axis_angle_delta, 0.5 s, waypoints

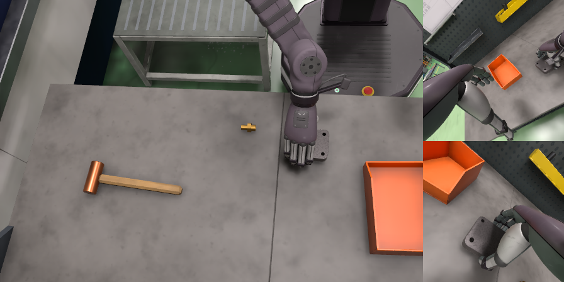R 657 -181 43, 0 0 -100, 100 -1 0, 74, tips 16 -1 140, 21 88 141, 4 89 141, -12 89 136, -27 86 121. L 525 72 274, 0 0 -100, -100 0 0, 114, tips 15 24 137, 21 -109 141, 4 -109 140, -13 -110 136, -28 -111 118. Camera 1043 -202 1068, -34 -21 -92, -13 98 -17

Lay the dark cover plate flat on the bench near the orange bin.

right position: -5.9 6.9 -1.7; rotation: 0.69 0.13 -0.71 0.7; gripper: 6.0; thumb: 0.0 3.2 -0.3; index: -0.1 -1.8 -0.2; middle: 0.0 -1.0 -0.2; ring: 0.0 -0.5 0.0; little: 0.0 0.1 0.0
left position: 0.0 0.0 0.0; rotation: -0.35 -0.93 -0.08 0.1
